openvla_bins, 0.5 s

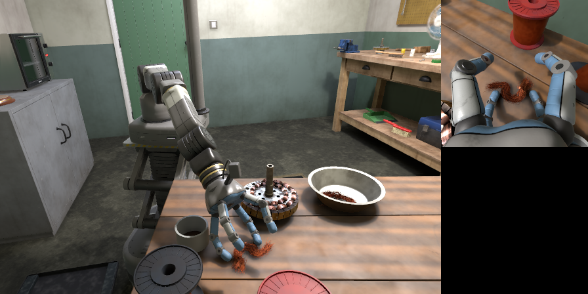R 51 173 492, 45 78 -43, -79 58 22, 87, tips 0 -50 123, 50 0 123, 0 50 123, -50 0 123. Camera 406, -4 -91 -41

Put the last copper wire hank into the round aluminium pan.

128 130 129 128 128 128 176 128 128 128 128 128 128 128 128 128 128 128 128
